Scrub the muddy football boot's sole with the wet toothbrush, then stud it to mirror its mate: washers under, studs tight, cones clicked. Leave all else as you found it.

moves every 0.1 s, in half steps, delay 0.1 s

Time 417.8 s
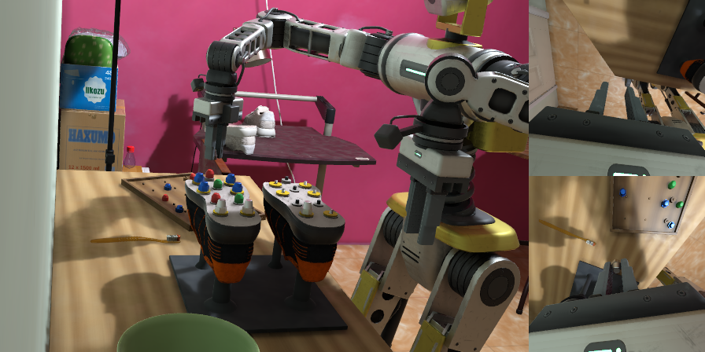C517 R484599592500600501554499584016e508533661 L561582457500600500474500597030e630543444

R564452408498426499500
R566456409501426498500
R569462406501426498500
R568468403498426499500e474472404
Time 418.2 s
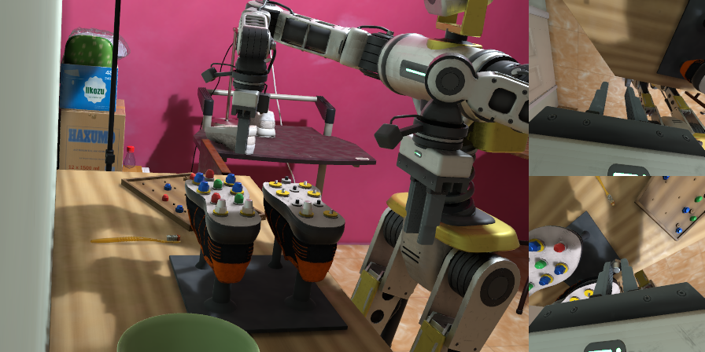C517 R499588572499600501499499600016e500528646 L561582457500600500474500597030e630543444

R568474403498426499500
R571480402500428500500
R572488400500428500500
R570494399499426497500
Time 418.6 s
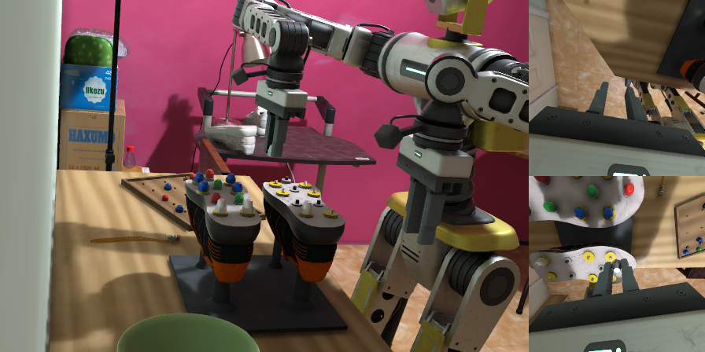C517 R515583550499600501446498584016e495523622 L561582457500600500474500597030e630542444

R571500402499426497500
R571502402498426499500
R567506405497428501500e534502391
R562510413497434501500
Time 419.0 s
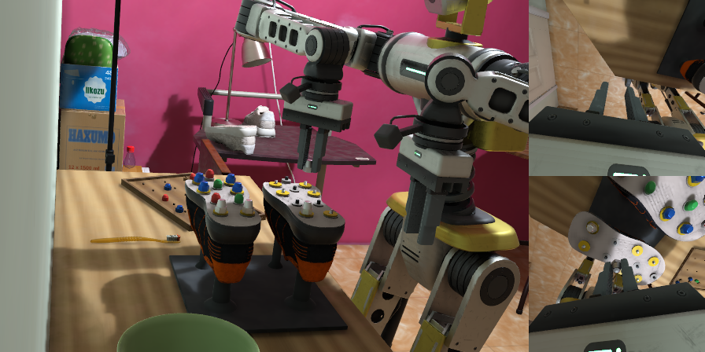C517 R530583529500600501409499541016e498524596 L561582457500600500474500597030e630542444

R546522435498448499500
R525540463498466499500
R509546484500482500500
R502536496
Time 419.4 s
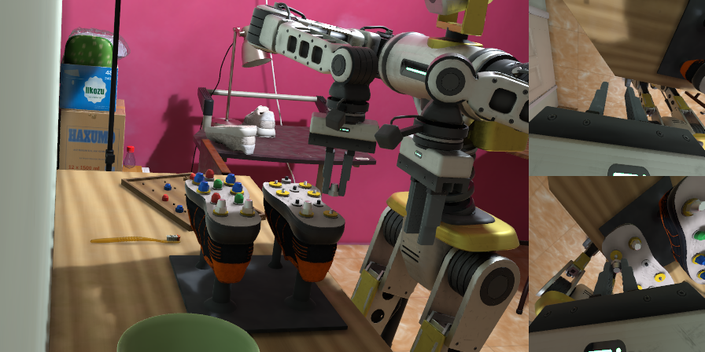C517 R539589517500600500400500508016e505527580 L561582457500600500474500597030e631542444

R498520499
R497508501
hold
hold
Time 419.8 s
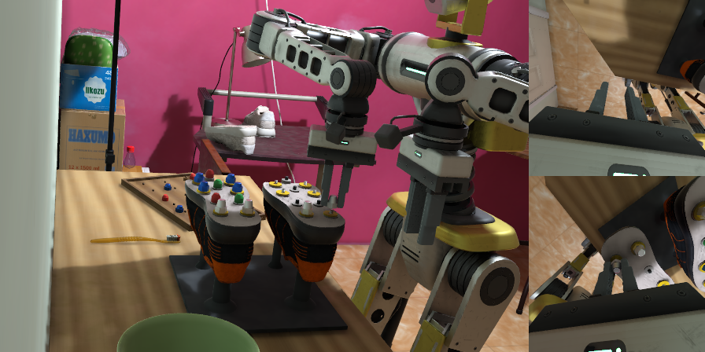C517 R539593516499600500400499507016e505530579 L561582457500600500474500597030e631542444

hold
R500502500
R502504501498500499500
R502508501
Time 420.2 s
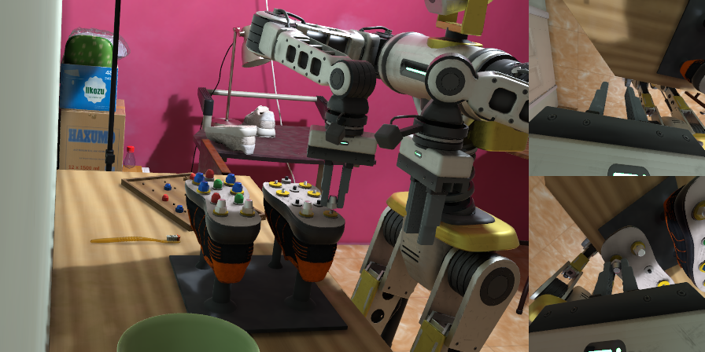C517 R539594516500600500400500507016e505530579 L561582457500600500474500597030e631542444

R500508500
R500508500
R500510500
R500510500
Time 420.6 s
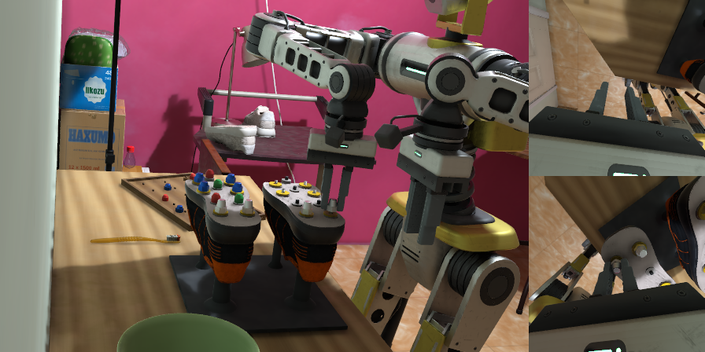C517 R539595517500600500400500507016e505531580 L561582457500600500474500597030e631542444

R500500500
hold
hold
hold
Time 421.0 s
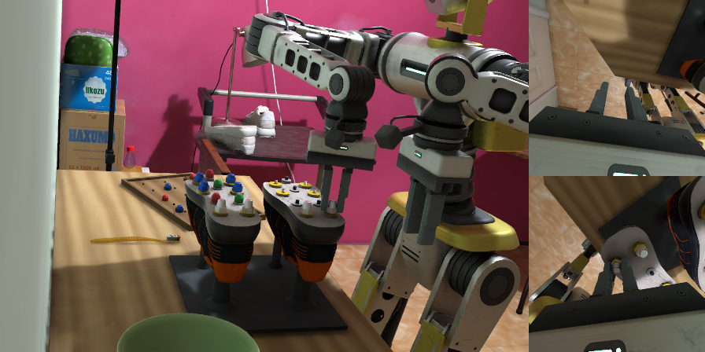C517 R539596517500600500400500507016e505531580 L561582457500600500474500597030e631542444

hold
hold
R499500497500544500490
R499500497500590500500
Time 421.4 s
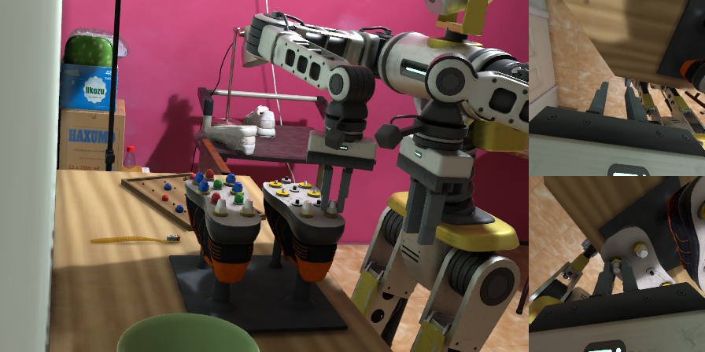C517 R539596517500600500401500511016e505531580 L561582457500600500474500597030e631542444

R499500497500606500500
R499500497500608500500
R499500497500608500500
R499500497500608500500
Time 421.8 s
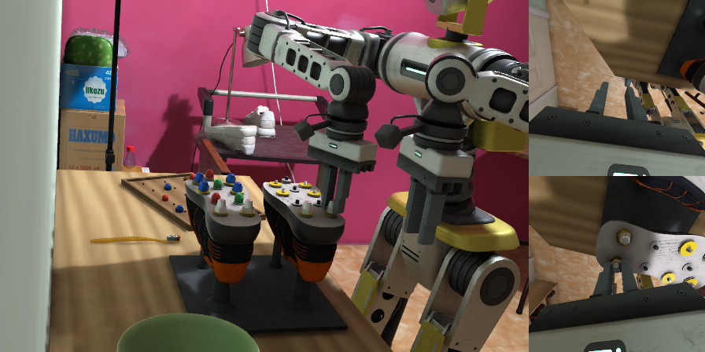C517 R540596517500600500438500579016e505531579 L561582457500600500474500597030e631542444

R499500497500608500500
R498500499500608500500
R498500499500608500500
R498500499500608500500
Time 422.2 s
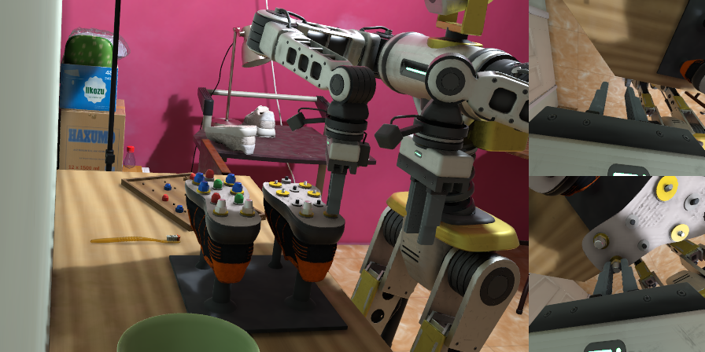C517 R540596516500600500515500599016e505530579 L561582457500600500474500597030e631542444

R498500499500608500500e503486499
R498500499500608500500
R498500499500608500500
R498500499500606500500
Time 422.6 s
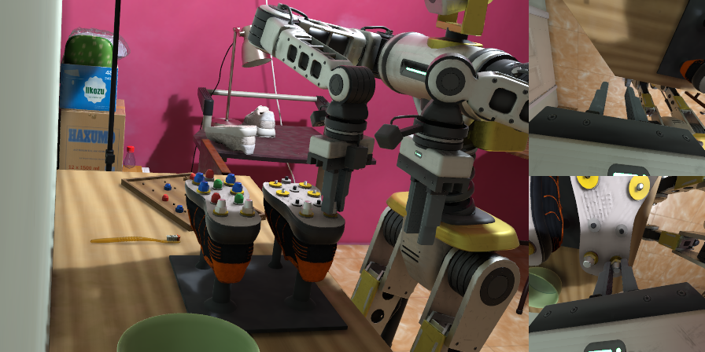C517 R539596516500600500583500556016e506527579 L561582457500600500474500597030e631542444

R497500501500606500500
R499500502500608500500
R499500502500608500500
R499500502500608500500
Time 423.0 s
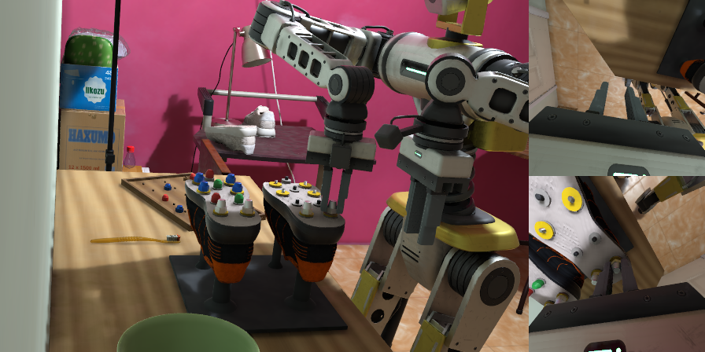C517 R539596516500600499598500478016e506525579 L561582457500600500474500597030e631542444

R499500502500606500500
R500500500500606500500e506482496
R500500500500608500500
R500502500500608500500
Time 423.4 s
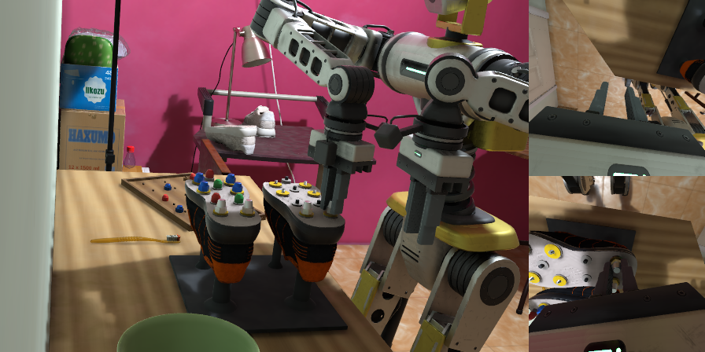C517 R539596516500600499551500414016e507522579 L561582457500600500474500597030e631542444

R500502500501606498500
R500502500501606498500
R502502501500608500500
R501502498500600500500
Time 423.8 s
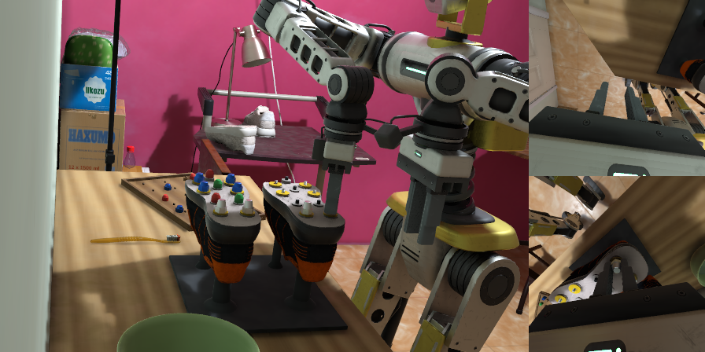C517 R539596517500600500473500404016e508519578 L561582457500600500474500597030e631542444

R501502498500562500500
R501500498500522500500
hold
hold
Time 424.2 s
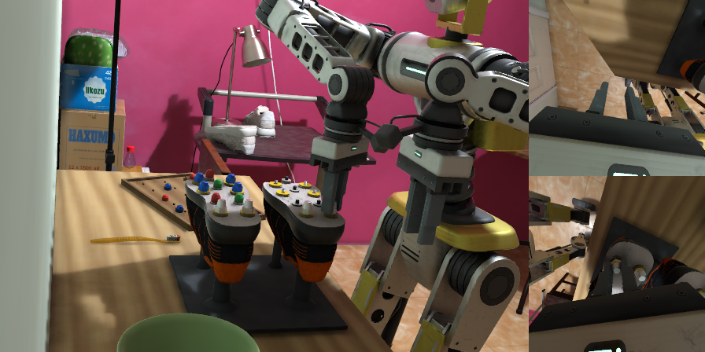C517 R539596517500600500439500421016e509517578 L561582457500600500474500597030e631542444

R501500498500500500511
hold
hold
hold
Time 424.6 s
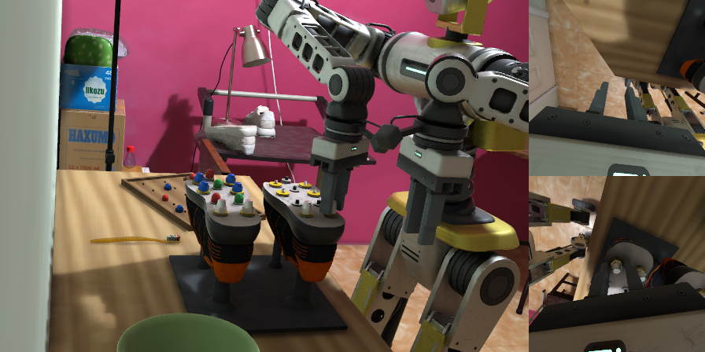C517 R539596516500600500438500421027e509517578 L561582457500600500474500597030e631542444

R500500500500472500500
R500500500500426500500
R501500498500396500500
R501500498500388500500
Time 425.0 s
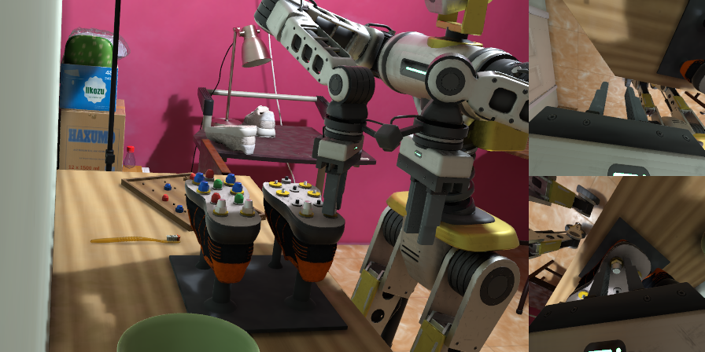C517 R539596516500600500471500404027e509518578 L561582457500600500474500597030e631542444

R500500500500386500500
R500500500500384500500
R500500500500384500500
R500500500500386500500
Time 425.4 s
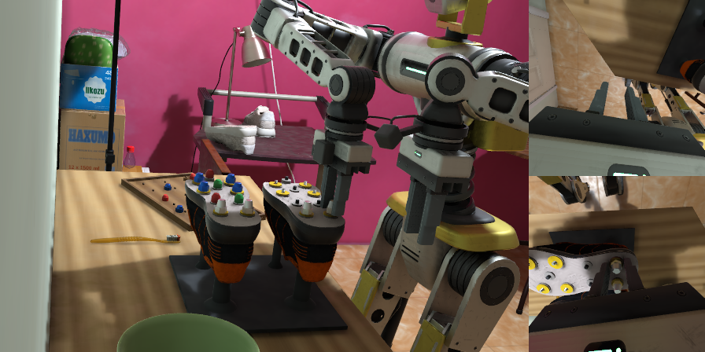C517 R539596516500600500555500416027e507522578 L561582457500600500474500597030e631542444

R502500501500386500500
R502500501500386500500
R502500501500386500500
R500500500500384500500
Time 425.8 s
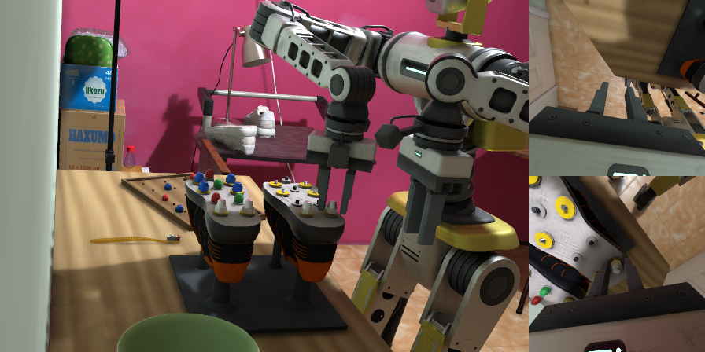C517 R539596516500600500599500487027e506525579 L561582457500600500474500597030e631542444

R500500500500384500500
R500500500500386500500
R499500502500386500500e499500502
R499500502500384500500
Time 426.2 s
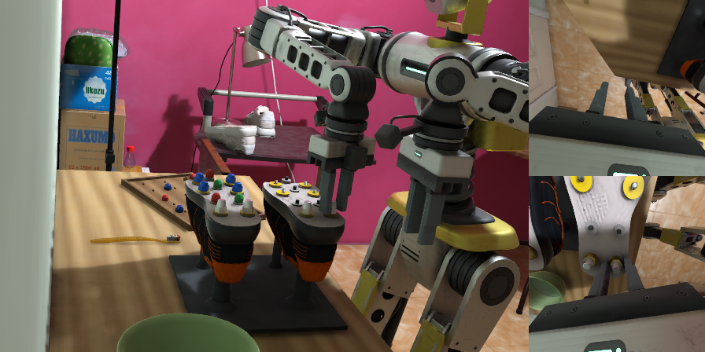C517 R540596516500600500573500568027e506528579 L561582457500600500474500597030e631542444

R500500500500384500500
R500500500500386500500
R500500500500386500500
R500500500500386500500
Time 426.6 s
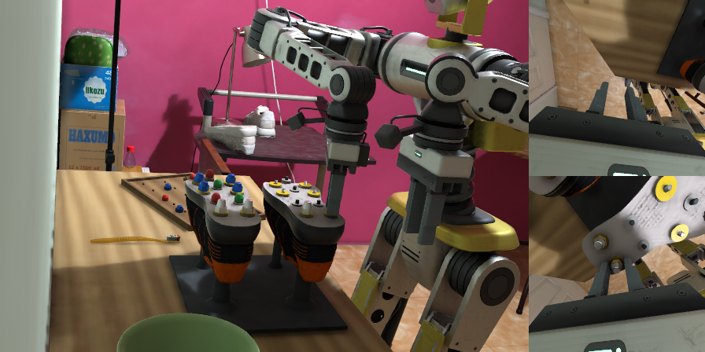C517 R539596517500600500495500600027e506529579 L561582457500600500474500597030e631542444

R500500500500386500500
R500500500500384500500
R500500500500384500500
R500500500500386500500
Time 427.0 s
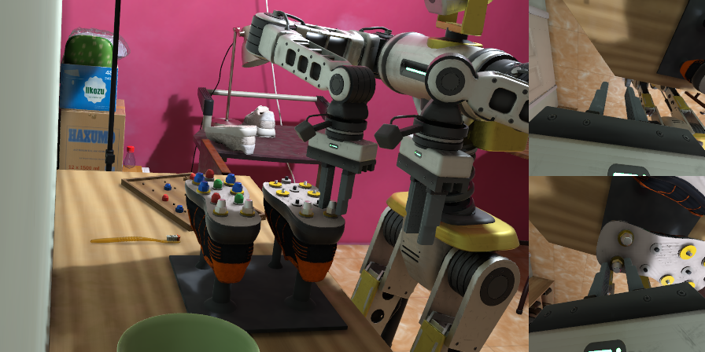C517 R539596517500600500420500560027e505531579 L561582457500600500474500597030e631542444

R498500499500412500500
R498500499500458500500
R500500500
hold
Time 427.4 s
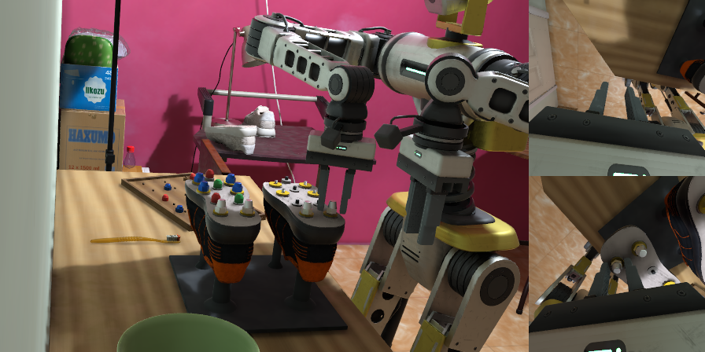C517 R539596516500600500401500513027e505532580 L561582457500600500474500597030e631542444

hold
R500500500500500500473
hold
hold
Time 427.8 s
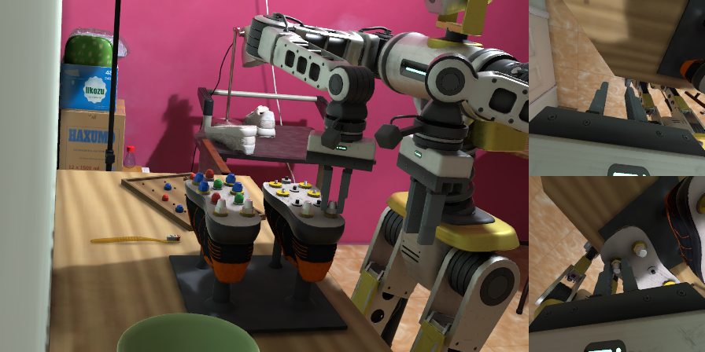C517 R539596516500600500401500513016e505532580 L561582457500600500474500597030e631542444

hold
R500500500500526500500
R500500500502572501500
R500500500502604501500
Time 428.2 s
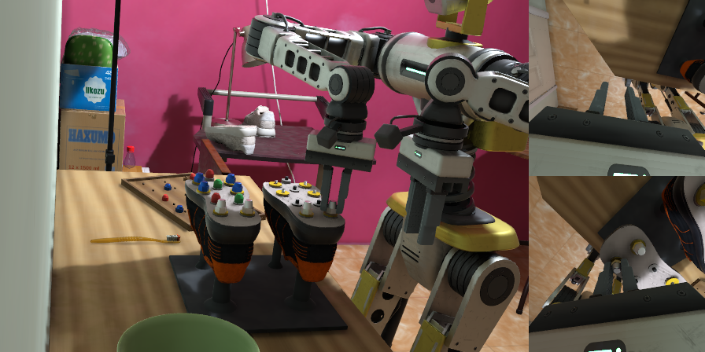C517 R539596516500600500404500529016e505532580 L561582457500600500474500597030e631542444

R500500500502614501500
R499500502500614500500
R499500502500614500500e503484499
R499500502500614500500
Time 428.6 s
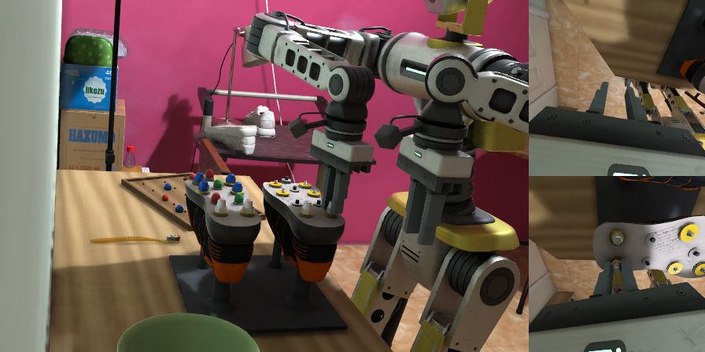C517 R539596516500600500458500591016e505531579 L561582457500600500474500597030e631542444

R499500502500616500500
R501500503500616500500
R501500503500614500500
R501500503500614500500
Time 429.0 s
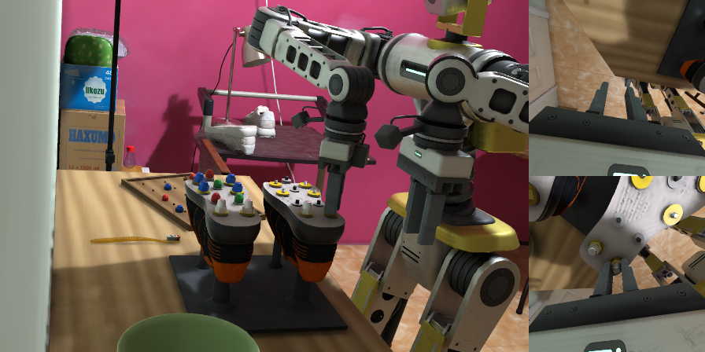C517 R539596516500600500543500590016e506528579 L561582457500600500474500597030e630543444

R501500503500614500500
R501500503501614498500
R501500503501616498500
R503500503501616498500
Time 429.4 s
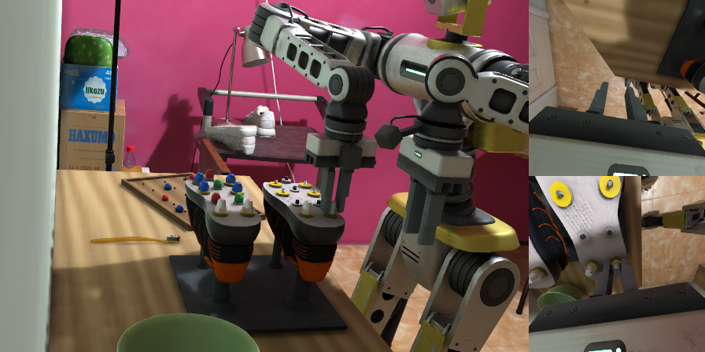C517 R539596516500600499597500525016e506526579 L561582457500600500474500597030e630543444

R503500503503614499500
R503500503503614499500
R503500503501616498500
R503500503500614500500
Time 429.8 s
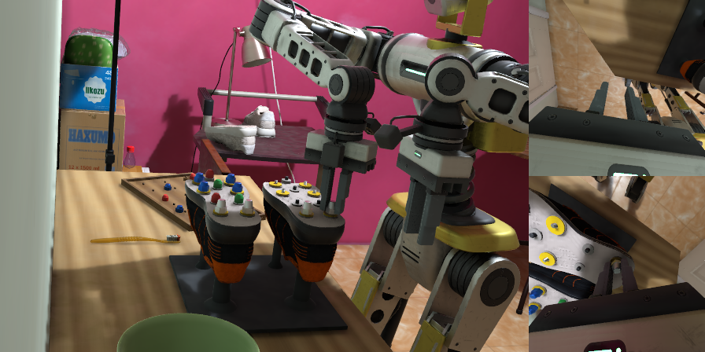C517 R539596516500600499581500442016e507524579 L561582457500600500474500597030e630543444

R504500502500614500500
R504500502501614498500
R504500502501614498500
R504500502501614498500
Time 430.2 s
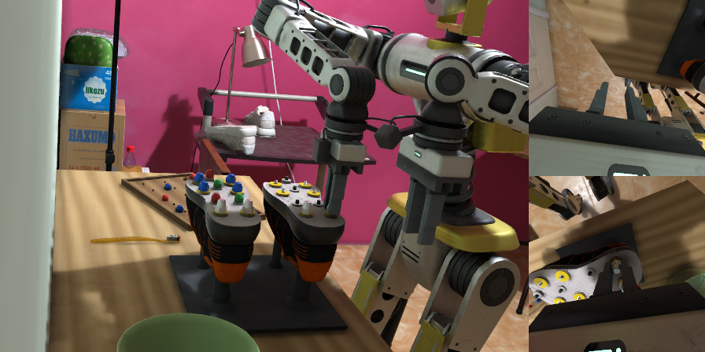C517 R539596516499600499508499400016e508521578 L561582457500600500474500597030e630543444

R502500501501616498500e509478495
R502500501501590498500
R502500501500542500500
R502500501500510500500
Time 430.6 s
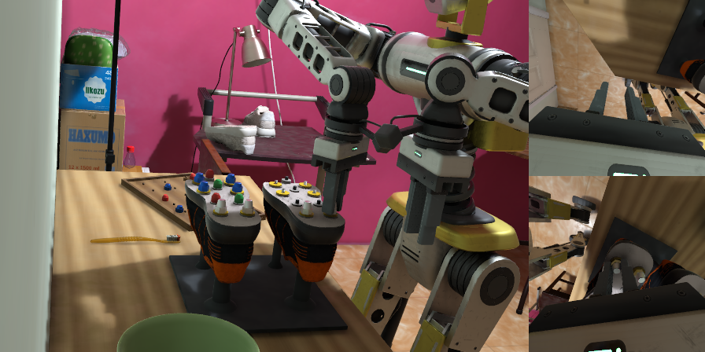C517 R539596516499600500440500420016e509517578 L561582457500600500474500597030e631542444

hold
hold
R502500501500500500511
hold
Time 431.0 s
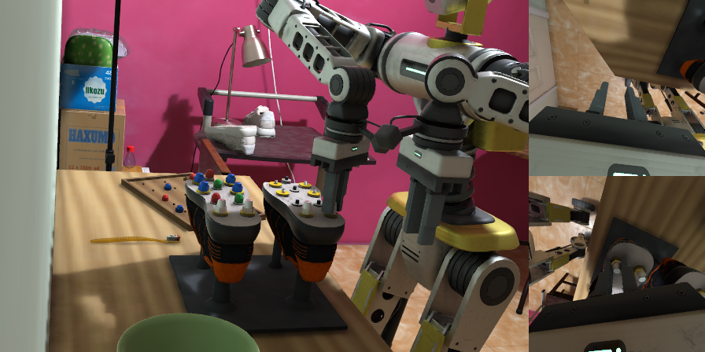C517 R539596516499600500439500421018e509517577 L561582457500600500474500597030e631542444

hold
hold
R500500500500472500500
R500500500501426498500
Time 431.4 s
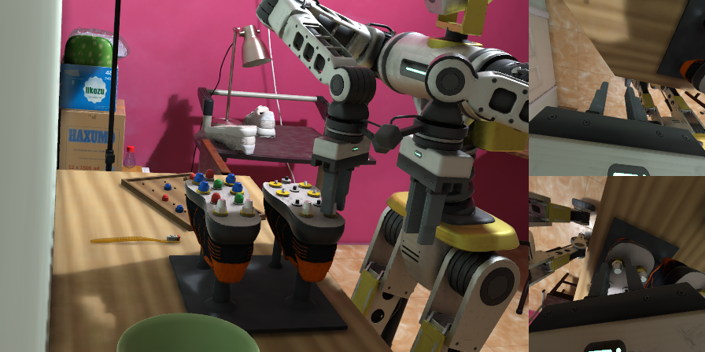C517 R539596517499600500441500419027e509517577 L561582457500600500474500597030e631542444

R500500500501396498500
R500500500500388500500
R502500501500386500500
R502500501500384500500
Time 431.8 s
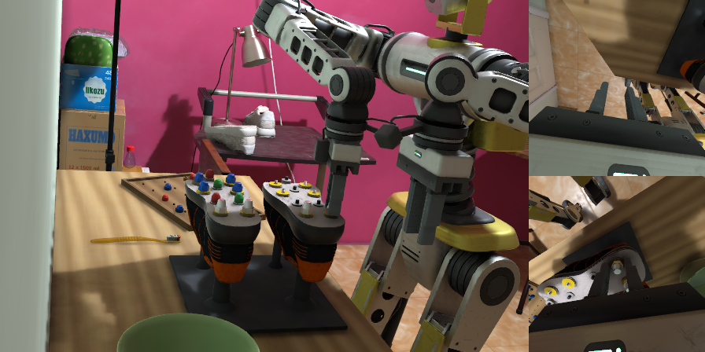C517 R540596517500600500513500401027e508520578 L561582457500600500474500597030e631542444

R500500500500384500500
R500500500500386500500
R498500499500386500500
R500502500500386500500
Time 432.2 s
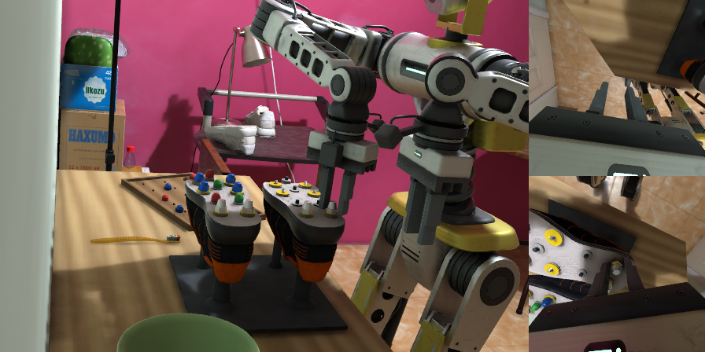C517 R540596517500600501585500447027e507524578 L561582457500600500474500597030e631542444

R500500500500386500500
R499500502500384500500
R499500502500384500500
R500500500500386500500
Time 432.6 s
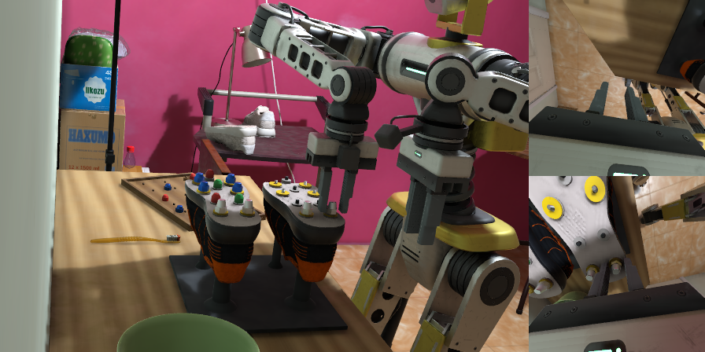C517 R540596517500600500595500531027e506527579 L561582457500600500474500597030e631542444

R500500500500386500500
R500500500500386500500
R500500500500386500500
R500500500500384500500
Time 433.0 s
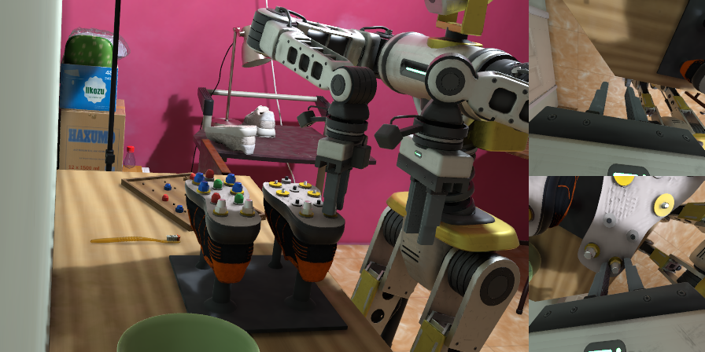C517 R540596517499600500538500593027e506529579 L561582457500600500474500597030e631542444

R498500499500384500500
R498500499500386500500
R500500500500386500500
R501500498500386500500
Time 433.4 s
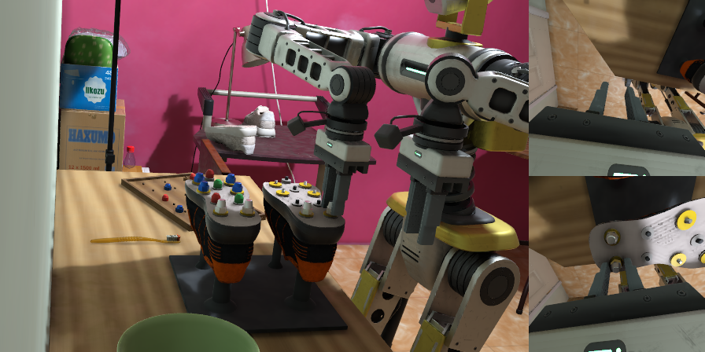C517 R539596517500600499453500588027e505531580 L561582457500600500474500597030e631542444

R501500498500386500500
R500500500502384501500
R500500500502410501500
R500500500500458500500
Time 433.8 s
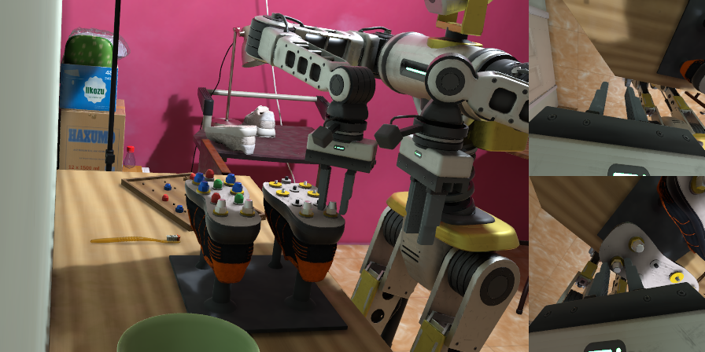C517 R539596517500600500403500523027e505532580 L561582457500600500474500597030e631542444

hold
hold
R502500501500500500500
R502500501500500500473
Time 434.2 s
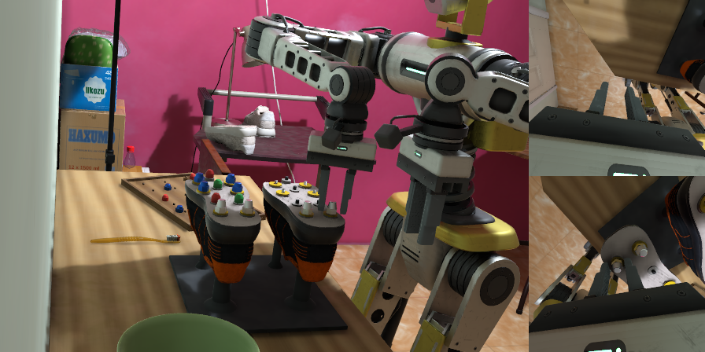C517 R539596517500600500401500513027e505532580 L561582457500600500474500597030e631542444

R500500500
hold
hold
R503500499500526500500e500494500
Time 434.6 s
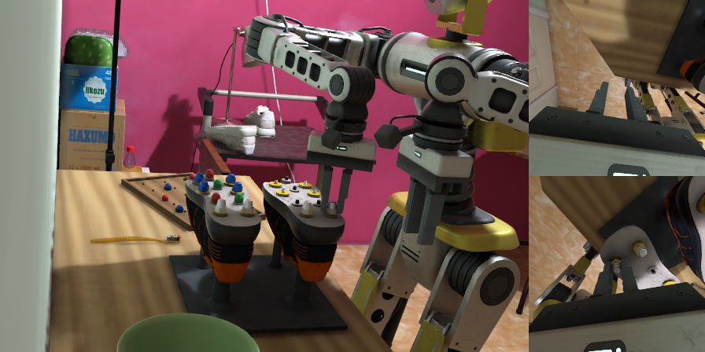C517 R539596517500600500401500513016e505532580 L561582457500600500474500597030e631542444

R503500499500572500500
R503500499501604498500
R501500498501614498500
R501500498500614500500e503488497
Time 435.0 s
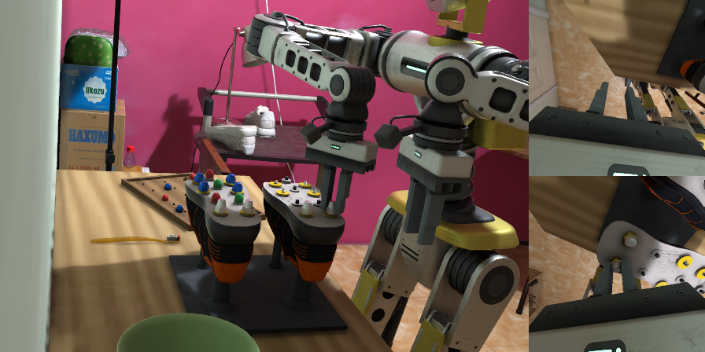C517 R539596517500600500424500565016e505531579 L561582457500600500474500597030e631541444

R500500500500614500500
R500500500500616500500
R498500499500616500500
R497500501500614500500
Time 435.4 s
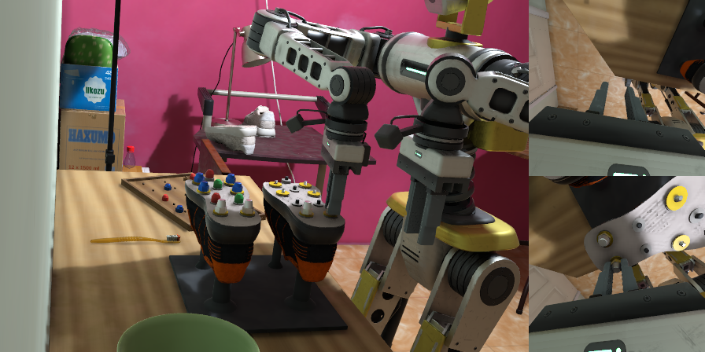C517 R540596516500600500501500600016e505529579 L561582457500600500474500597030e631542444

R497500501500614500500
R497502501500616500500
R498502504500616500500
R498502504500616500500
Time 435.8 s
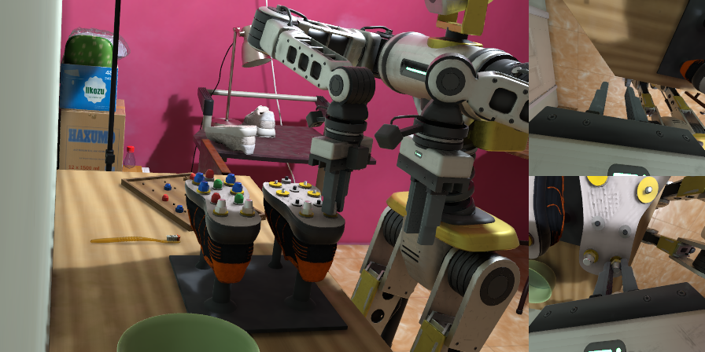C517 R539596516500600500577500564016e506528579 L561582457500600500474500597030e631542444

R498502504500614500500
R500502504500614500500e502484501
R500502504502616501500
R500502504503614499500
